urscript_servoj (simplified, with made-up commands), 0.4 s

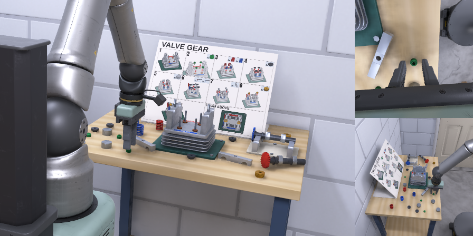R joints -7 32 -5 113 4 36 89, 510 24 28, 0 0 -100, -100 0 0, 30. Torso joints 518. Camera -808 -461 545, 92 24 -29, 28 -96 8
servoj([-0.1247, 0.5540, -0.0905, 1.9696, 0.0779, 0.6235, 1.5536])
rq_move(186)
set_torso([0.518])

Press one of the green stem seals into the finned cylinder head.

servoj([-0.1178, 0.5810, -0.0833, 1.9758, 0.0880, 0.5841, 1.5439])
